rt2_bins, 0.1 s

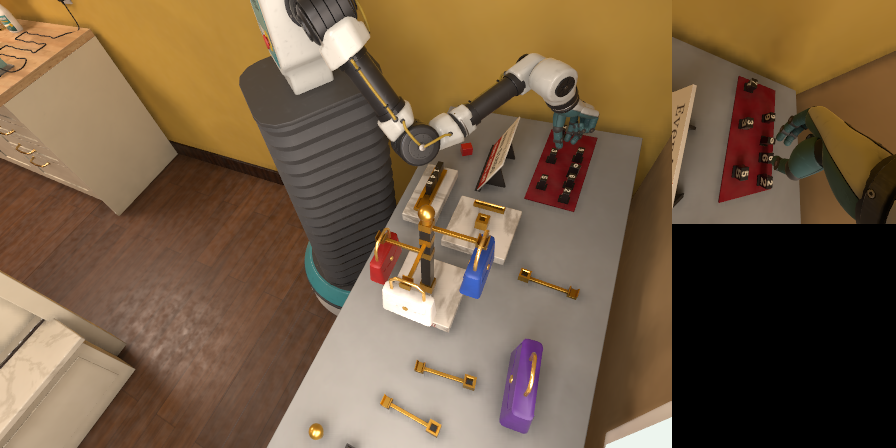R 491 -414 137, -9 -22 -97, 98 15 -13, 24, tips 15 27 124, 23 66 126, 6 66 125, -10 40 66, -21 39 60. Base. Camera -201 -968 930, 8 61 -79, 91 -36 -19

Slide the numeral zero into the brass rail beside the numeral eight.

0 135 126 119 129 130 141 192 128 128 128 128 128 128 128 128 128 128 128 128 128 128 128 128 128 128
